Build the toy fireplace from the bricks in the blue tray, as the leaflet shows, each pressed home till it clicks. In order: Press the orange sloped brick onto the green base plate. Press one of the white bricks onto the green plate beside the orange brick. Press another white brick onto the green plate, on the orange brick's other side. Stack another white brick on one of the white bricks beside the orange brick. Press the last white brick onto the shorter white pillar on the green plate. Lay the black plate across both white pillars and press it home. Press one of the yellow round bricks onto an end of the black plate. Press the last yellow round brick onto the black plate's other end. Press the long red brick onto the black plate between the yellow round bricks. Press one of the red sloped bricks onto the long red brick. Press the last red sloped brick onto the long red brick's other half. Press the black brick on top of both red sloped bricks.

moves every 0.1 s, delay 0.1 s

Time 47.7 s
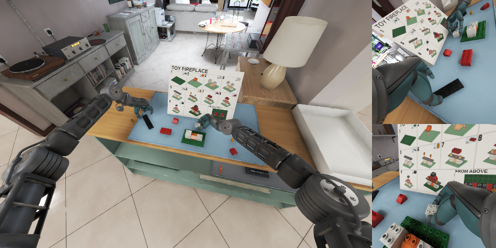C551 R521648368433574506510500600015t515525624i515567625m506544573r490540566e587589262 L438638379500600500415500447036t515488624i515419625m507457575r490460566e392591284

R502481477500506500500t503530489i504470488m500500497r500500497e524461494
R502486468500507500500i503470488m500500497e529470487
R501490467499507500500t505530489m500500497r500500497
R501494467499507500500
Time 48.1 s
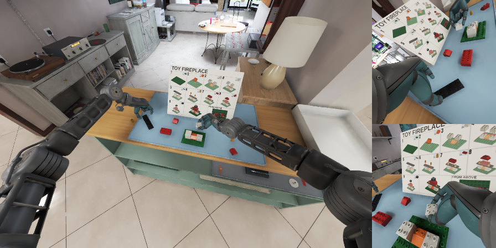C551 R521639361435575511516499599013t513526624i520566625m506544569r490540561e596576259 L438638379500600500415500447036t515488624i515419625m507457575r490460566e392591284

R501496469500507501500m500500497r500501497
R501498472500506501500
R501502480500503500500m500500497r500501498
R500505490
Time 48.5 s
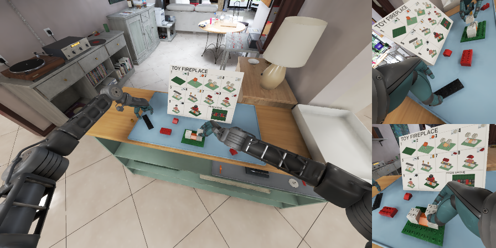C551 R522637348435574517526500597014t516526624i515566625m506544566r490541558e606580251 L438638379500600500415500447036t515488624i515419625m507457575r490460566e392591284

R500506497m500501498r500501499
R500505499
hold
Rr500501499
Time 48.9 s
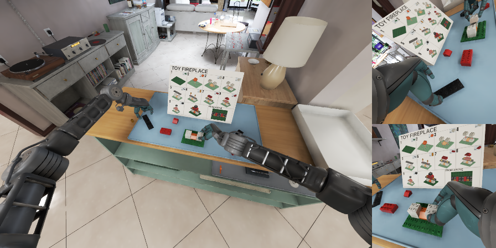C551 R522639345436575518526500597014t516526624i515566625m506544563r490542557e608582250 L438638379500600500415500447036t515488624i515419625m507457575r490460566e392591284

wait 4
Lt500504501i500494501
Lt500512501i500486500
Rt502531488 Lt500520500i500481499
Lt500519498i500484498
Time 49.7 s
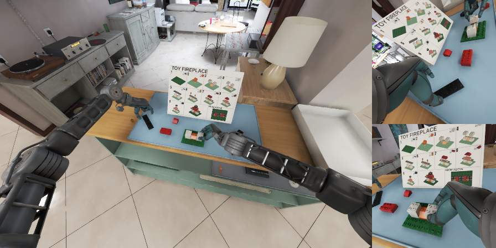C551 R522639345436575517526500597014t516526624i515566625m506545563r490543556e608582250 L438638379500600500415500447044t515493625i515412626m507457575r490460566e392591284

Li500490498
hold
hold
Lt500501500
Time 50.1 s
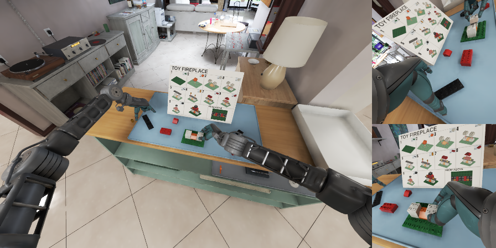C551 R522639345436575517526500597014t515526624i515566625m506545563r490543556e608582250 L438638379500600500415500447070t515511623i515396624m507457575r490460566e392591284

hold
Lt500487501i500508501
R500501501 Lt500488501i500512501
R499501501501500501500 L500501500t500486501i500513500
R499501501 L500502500i500513491
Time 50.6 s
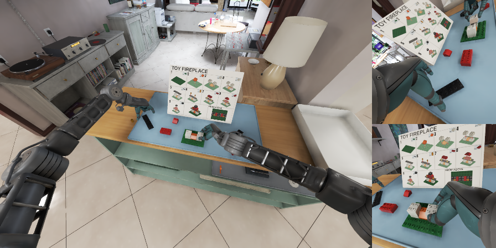C551 R522640345436575518526500597014t515526624i515566625m506545563r490543556e607582250 L438638379500600500415500447055t515501626i515405625m507457575r490460566e392591284

R499501500 L500504500t500497497i500511488
R499502501 L500504500t500494493i500504492
R499503502 L500504500t500495492i500502494
R499504502 L500505500
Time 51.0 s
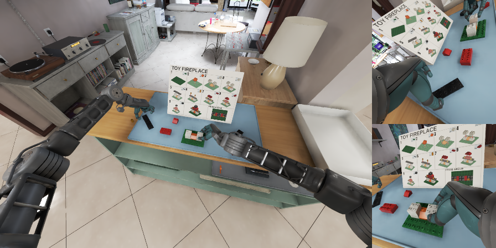C551 R521640346435574518526499597014t515526624i515566625m506545563r490543556e607583250 L438639379500600500415500447041t515493621i515417615m507457575r490460566e392592284

R500504501 L500506500t500496492
R500502502 L500506500t500496499i500503500m500500499
R500502502500501500500 L500506500t500500499i500499500m499500500
R501502501 L500506500t500500499i500499500
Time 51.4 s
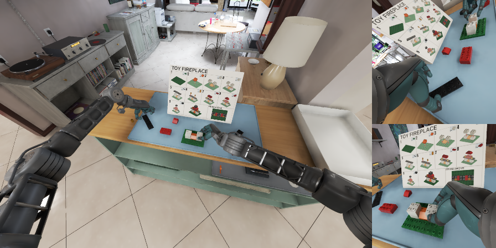C551 R521641347435574518526499597014t515526624i515566625m506545563r490543556e607584250 L438642379500600500415500447035t515488614i515420612m507457574r490460566e392593283

R502501500 L500505500t500500496
R501500499 L500505500
R500502499 L500505500m501500500
R500507499t502530489i506470487 L500504500
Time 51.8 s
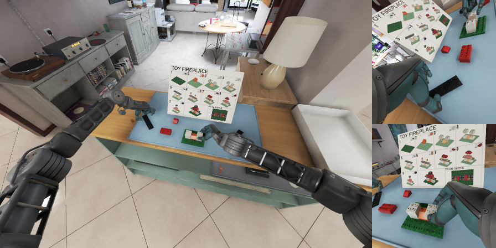C551 R521641346435574519527499596014t516526624i515566625m506545563r490543556e607584250 L438644379500600500415500447035t515488611i515419612m506457574r490460566e393594283

R500512498e499503500 L500503500
R501516497 L500502499501499500500
R501516496
R500516496 L499501498500500500500
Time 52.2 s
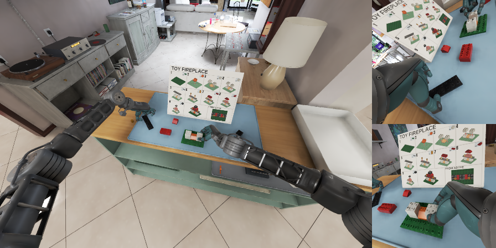C551 R521643346434573519526498597014t517526624i515565625m506545563r490543556e607585250 L438645379500600501416501446036t515488611i515419612m507457574r490460566e392594283

R500516496 L499501499
hold
hold
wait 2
L499501497
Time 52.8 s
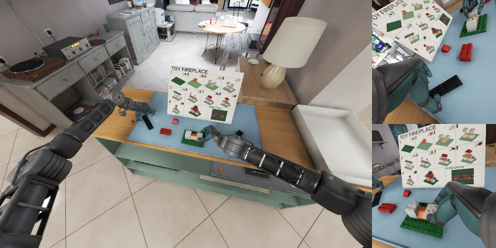C551 R521643346434573519526498597014t518525624i515565624m506545563r490543556e607586249 L438645380500600501415501447036t515488611i515419612m507457574r490460566e392594283

L499501496e496497499
hold
hold
hold
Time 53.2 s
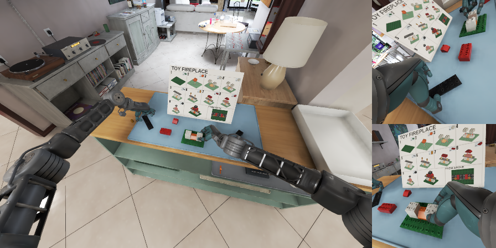C551 R521643346434573519526498597014t518525624i515565624m506545563r490543556e607585249 L438645379500600501415501447036t515488611i515419612m507457574r490460566e391593282

R500508498t500525492i504477492 L499506497t501495496i501505496
R500501500t500510498i502491498 L497512497
R500500500t500499500i500501500 L497516497i501504497
Rt501497500i500503500 L498514499t501496498i501503499
R500500500t500495500i499504500 L499512500t501495499i501505499
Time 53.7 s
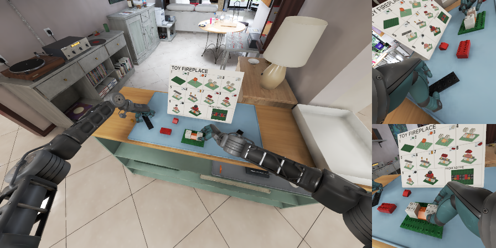C551 R521642347435574519526499596016t517524624i516566625m506545563r490543556e607584250 L437649379500600501415500447028t516483607i516423608m507457574r490460566e391595282

R500498500t499494500i499507500m500499505r500498504 L500510500t500495500i500505500
Rt498496500i500506500m500500506r500499505 L500509500i500505500
Rm500500506r500499505 L500508500t500498500i500505500
Rt499500500m500500506r500499506 Li501505500
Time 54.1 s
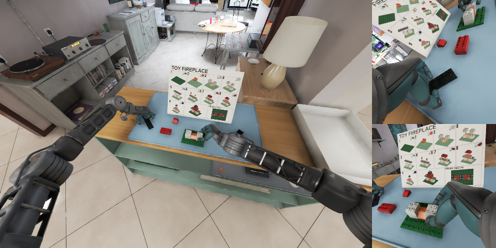C551 R521642347435574519527499596025t517518624i515573625m506544567r490541559e607584250 L437653378500600501415501447021t516478607i517429608m507457574r490460566e392596282

Rt499501500m500499505r500499505 Lt501499500i500499500
Rr500499504 Lt501497500i500499500
Rm500500502 Lt501496500
Lt500496500
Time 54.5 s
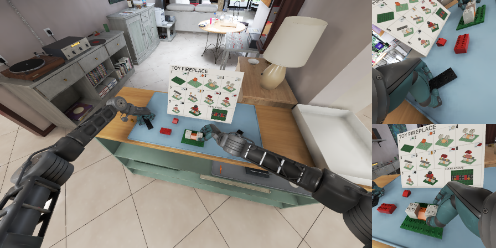C551 R521642347435574519527499596025t515518624i515575625m506543573r490541565e607584250 L437654379500600501415501447018t517477607i517431608m507457574r490460566e393597282

hold
L501501501t500497499i501505499m500500499r500500499
L501501502t500493497i501509497m500500497r500500497
Lt501489495i502512495
Lm500500497r500500497
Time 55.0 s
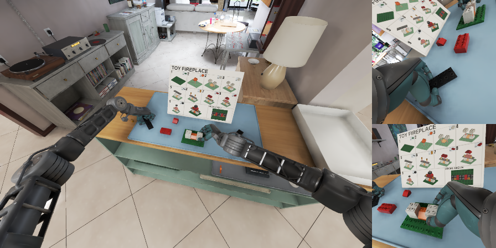C551 R521642347435574519527499596025t515519624i515575625m506544574r490540566e607584250 L437654379500600501415500447015t517474607i517431607m507457574r490460565e393597282

Lt501487495i502512495m500500497r500500497
Lm500500497
R501496500 Lm500500497r500500497
R504486499 Lm500500497r500499497
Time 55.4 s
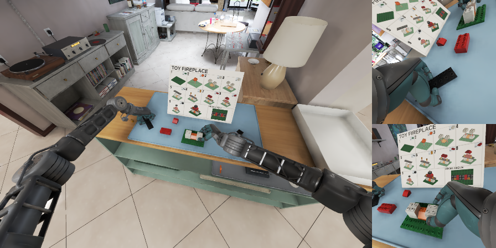C551 R521642347435574519527499596025t515519624i515575625m506544574r490540566e607584250 L437654379500600501415501447015t518474606i517432607m507456569r490460561e393597283

R513479498500501499500
R526479496499504497500e515480489 Lm500500497r500499498
R539486495498509494500e517480486
R545494494497512492500e517487484
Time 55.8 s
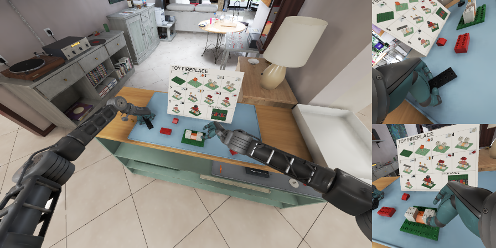C551 R527635346437575520529499596025t515519624i515575625m506544574r490540566e610579248 L437654379500600501415500447015t518474607i517432607m507456566r490459558e393597283

R546500493496513491500e516492483 L500495500m500499498r500499499
R545502494495514491500e511493488 L500484500
R544503495495514491500e509492490 L504472499500498500500
R543504495495514491500 L512464495499494500500e488487497
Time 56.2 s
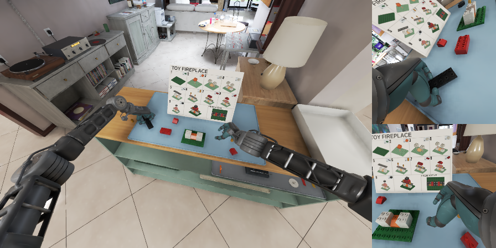C551 R546634343451583526546499589025t515519624i515575625m506544574r490540566e617574241 L437652379500600501415500447015t518474607i517432607m507456563r490458556e393596283

R542503496495512492500 L524466489499491500500e487485495
R537505496495510494500 L538476484500488500500
R530508497496508495500 L547489479500486500500
R519509499498505497500 L551494477500484499500
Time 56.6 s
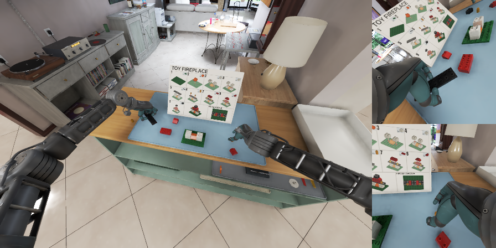C551 R564636341464589528561500579025t515519624i515575625m506544574r490540566e620572237 L447639375500600500422500437015t518474607i517432607m507455563r490458556e388591281

R509509501499503498500 L551497477500484499500
R503505501 L551497478499483499500
L551498478499482500500
L552498478500482500500
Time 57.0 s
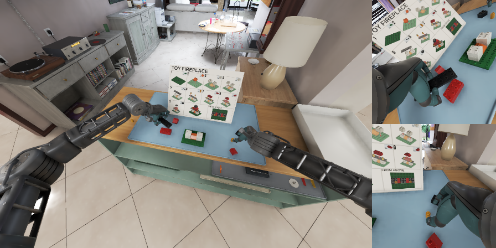C551 R569639341469591528565499576025t515519624i515575625m506544574r490540566e620573237 L468637366500600501439501421015t518474607i517432607m507455563r490458556e389592282

L552498478500483500500e527503514
L551498478500484500500
L550498479500485500500
L548498479500486500500
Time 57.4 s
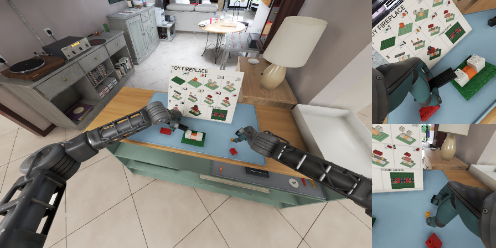C551 R569639341469591528565499576025t515519624i515575625m506544574r490540566e620573237 L489636356500600501459501409015t518474607i517432607m507455563r490458556e400593288

L543500481500489500500
L535503484500492500500
L525506489499495500500e522502504
L513509494499497500500e512501502
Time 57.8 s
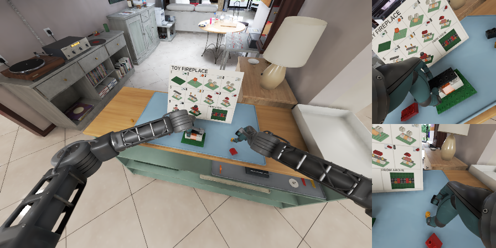C551 R569639341469591528565499576025t515519624i515575625m506544574r490540566e620573237 L507636349500600501475501403015t518474607i517432607m507455563r490458556e415596292

L505508498500499500500
L501507499
L500503500
hold
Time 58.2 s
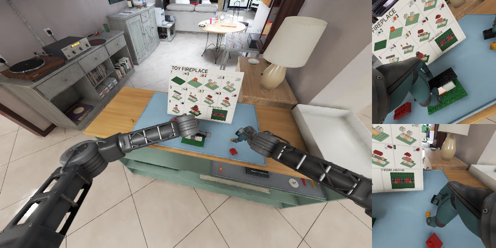C551 R569639341469591528565499576025t515519624i515575625m506544574r490540566e620573237 L511639347500600501477501403015t518474607i517432607m507455563r490458556e419597292

hold
L500500500
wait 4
L500501500500500499500
L499502501499501498500
L499503501499501498500
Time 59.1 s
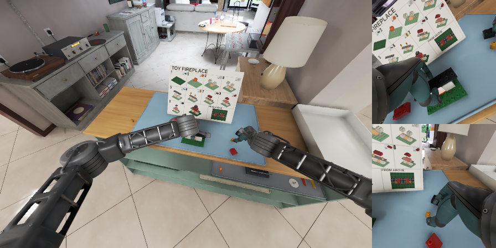C551 R569639341469591528565499576025t515519624i515575625m506544574r490540566e620573237 L511640347501600501477501403015t518474607i517432607m507455563r490458556e418597292

R500500500 L499503502
L499503501500500499500
L499502501
L499502502
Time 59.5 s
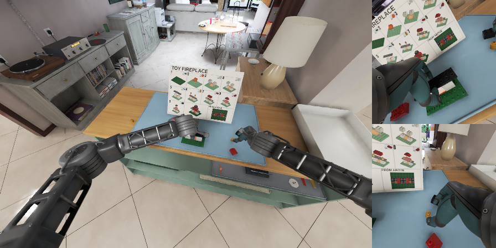C551 R569639341469591528565499576025t515519624i515575625m506544574r490540566e620573237 L510641347502600500476500403015t518474607i517432607m507455563r490458556e417598291

L500502502
L501502501
L501501501
L500501502
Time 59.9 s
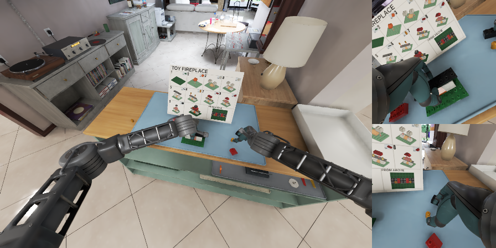C551 R569639341469591528565499576025t515519624i515575625m506544574r490540566e620573237 L510642348503600500476500403015t518474607i517432607m507455563r490458556e417598291

hold
L500503500
L500505499
hold
